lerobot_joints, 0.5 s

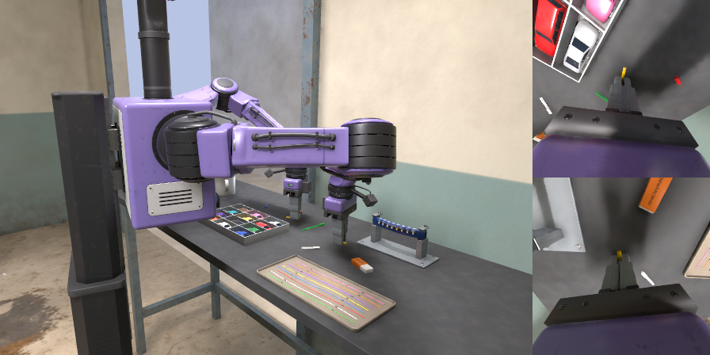R joints 94 37 72 103 -67 -85 -27, 483 -109 31, 3 3 -100, -88 -47 -4, 6. L joints 111 29 52 104 -56 -69 35, 467 108 30, -2 -3 -100, 75 66 -3, 3. Torso joints 709. Base. Camera -86 -891 434, 40 88 -24, 91 -41 0
{"right_j1.pos": 93.6, "right_j2.pos": 36.8, "right_j3.pos": 72.1, "right_j4.pos": 103.2, "right_j5.pos": -66.9, "right_j6.pos": -85.3, "right_j7.pos": -27.1, "right_grip.pos": 7, "left_j1.pos": 110.8, "left_j2.pos": 29.3, "left_j3.pos": 51.9, "left_j4.pos": 104.4, "left_j5.pos": -56.3, "left_j6.pos": -69.1, "left_j7.pos": 34.9, "left_grip.pos": 3, "t1.pos": 709.0, "forward.pos": 0.0, "left.pos": 0.0, "turn_left.pos": 0.0}

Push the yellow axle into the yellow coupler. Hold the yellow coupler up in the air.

{"right_j1.pos": 91.0, "right_j2.pos": 44.0, "right_j3.pos": 78.7, "right_j4.pos": 115.8, "right_j5.pos": -79.7, "right_j6.pos": -74.0, "right_j7.pos": -36.6, "right_grip.pos": 0, "left_j1.pos": 106.7, "left_j2.pos": 30.1, "left_j3.pos": 59.3, "left_j4.pos": 94.5, "left_j5.pos": -38.1, "left_j6.pos": -71.2, "left_j7.pos": 29.4, "left_grip.pos": 0, "t1.pos": 709.2, "forward.pos": 0.1, "left.pos": 0.0, "turn_left.pos": 0.0}
